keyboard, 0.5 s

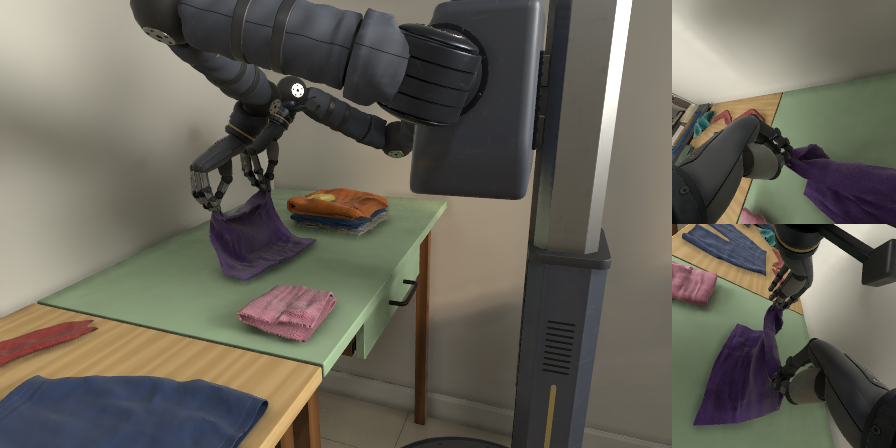R -174 249 1077, 0 100 -1, -75 -1 -66, 0, tips 18 41 124, 23 52 126, 8 52 126, -12 47 122, -28 49 109. L -244 249 917, 1 100 0, 95 0 31, 0, tips 15 -50 121, 23 -59 126, 3 -53 125, -12 -48 122, -28 -50 109. Base. Camera 1201, -1 31 95, 100 4 0

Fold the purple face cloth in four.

R> a40 f28 w18 L> a40 f27 w18
